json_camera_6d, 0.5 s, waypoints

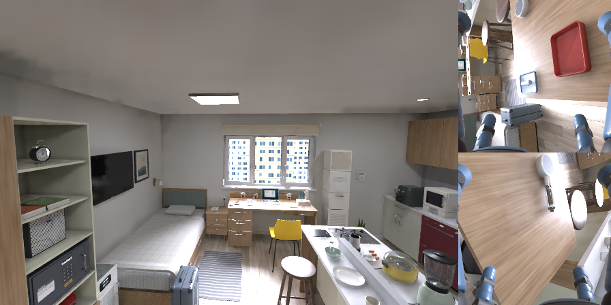R 369 956 438, -18 49 85, 90 -27 35, 195, tips 0 -110 179, 109 0 179, 0 109 179, -109 0 179. L -209 928 504, 65 46 61, 43 45 -78, 195, tips 0 110 179, 110 0 179, 0 -110 179, -110 0 179. Base. Head 7 5. Camera 1225, 1 -100 -8
{"right": {"position": [0.369, 0.956, 0.438], "rotation": [-0.398, -0.830, 0.392, 0.899, -0.269, 0.345], "gripper": 0.195, "thumb": [0.000, -0.110, 0.179], "index": [0.109, 0.000, 0.179], "middle": [0.000, 0.109, 0.179], "ring": [-0.109, 0.000, 0.179]}, "left": {"position": [-0.209, 0.928, 0.504], "rotation": [0.633, -0.769, -0.094, 0.428, 0.449, -0.785], "gripper": 0.195, "thumb": [0.000, 0.110, 0.179], "index": [0.110, 0.000, 0.179], "middle": [0.000, -0.110, 0.179], "ring": [-0.110, 0.000, 0.179]}, "base": [0.000, 0.000, 0.000], "head": [0.121, 0.082]}

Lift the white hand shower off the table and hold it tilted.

{"right": {"position": [0.373, 0.957, 0.438], "rotation": [-0.395, -0.831, 0.391, 0.900, -0.264, 0.347], "gripper": 0.195, "thumb": [0.000, -0.110, 0.179], "index": [0.109, 0.000, 0.179], "middle": [0.000, 0.109, 0.179], "ring": [-0.109, 0.000, 0.179]}, "left": {"position": [-0.205, 0.927, 0.505], "rotation": [0.636, -0.766, -0.094, 0.427, 0.450, -0.784], "gripper": 0.195, "thumb": [0.000, 0.110, 0.179], "index": [0.110, 0.000, 0.179], "middle": [0.000, -0.110, 0.179], "ring": [-0.110, 0.000, 0.179]}, "base": [-0.001, -0.002, 0.000], "head": [0.122, 0.085]}
